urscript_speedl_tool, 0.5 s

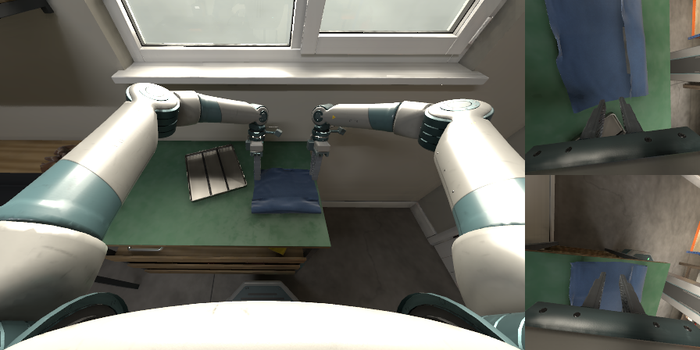R 227 616 476, 0 93 -36, -1 -36 -93, 32. L -23 616 478, 0 93 -36, -1 -36 -93, 32. Base. Head 0 52. Camera 691, 0 79 61, 100 0 0

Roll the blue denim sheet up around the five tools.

speedl(in_tool([0.003, -0.107, 0.011, 0.48, -0.01, 0.03]), a=5) # right
rq_move(191) # right
speedl(in_tool([0.015, -0.115, 0.008, 0.50, -0.01, 0.03]), a=5) # left
rq_move(191) # left
set_base([0.000, 0.000, 0.000])
set_head([0.00, 0.00])
